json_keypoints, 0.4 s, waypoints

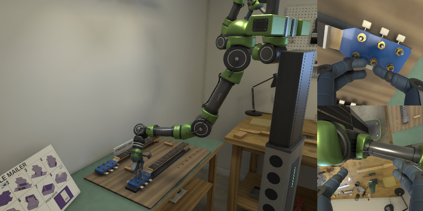R 222 -273 1747, -17 4 -98, 99 0 -17, 90, tips 0 -54 146, 12 53 147, -12 53 147. L 484 494 930, 0 1 -100, -42 91 1, 11, tips 0 14 129, 12 -14 131, -12 -13 130. Base. Camera -456 1314 1672, 66 -70 -27, -72 -69 1
{"right": {"points": [242.6, -278.3, 1865.4, 167.9, -273.3, 1756.7, 276.2, -273.0, 1737.8], "thumb": [0.0, -54.0, 145.8], "index": [11.5, 53.0, 146.8], "middle": [-11.5, 53.0, 146.8]}, "left": {"points": [484.4, 492.8, 1050.2, 478.0, 507.7, 930.4, 491.0, 479.9, 930.1], "thumb": [0.0, 14.1, 129.4], "index": [11.5, -14.1, 131.1], "middle": [-11.5, -13.2, 130.1]}, "base": [0.0, 0.0, 0.000]}

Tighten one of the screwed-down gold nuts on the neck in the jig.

{"right": {"points": [242.5, -277.8, 1865.4, 167.7, -272.8, 1756.8, 276.2, -272.5, 1737.9], "thumb": [0.0, -54.3, 145.8], "index": [11.5, 52.6, 146.8], "middle": [-11.5, 52.6, 146.8]}, "left": {"points": [486.3, 503.8, 1032.3, 468.3, 511.2, 912.9, 496.4, 499.9, 911.8], "thumb": [0.0, 13.8, 129.4], "index": [11.5, -14.1, 130.9], "middle": [-11.5, -12.9, 130.0]}, "base": [0.0, -0.1, 0.000]}
